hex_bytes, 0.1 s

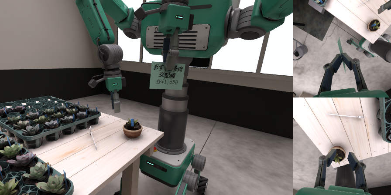R -112 214 637, 11 99 4, -37 0 93, 35. L 58 17 426, 0 100 0, -24 0 97, 1. Camera 344, 2 24 97, 100 -7 0

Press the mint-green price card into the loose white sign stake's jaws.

8528057F68307D9973B2F800800800800800800FFF
